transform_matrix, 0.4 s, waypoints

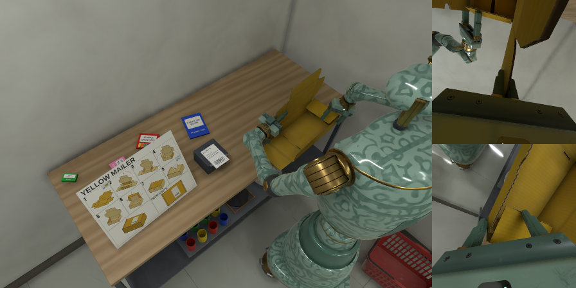R 426 -243 871, 15 22 -96, 54 80 26, 76. L 515 -5 953, 22 -96 20, 98 22 1, 2. Base. Camera -220 761 2057, 52 -28 -80, -46 -89 1
right matrix: -0.829 0.539 0.149 0.426 0.559 0.801 0.216 -0.243 -0.003 0.262 -0.965 0.871; gripper: 0.076
left matrix: 0.051 0.975 0.216 0.515 -0.190 0.221 -0.956 -0.005 -0.980 0.008 0.197 0.953; gripper: 0.002
base: 0.000 0.000 0.000

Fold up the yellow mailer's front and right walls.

right matrix: -0.882 0.458 0.112 0.426 0.472 0.858 0.202 -0.255 -0.003 0.231 -0.973 0.869; gripper: 0.088
left matrix: 0.050 0.976 0.211 0.515 -0.187 0.216 -0.958 -0.005 -0.981 0.008 0.194 0.953; gripper: 0.000
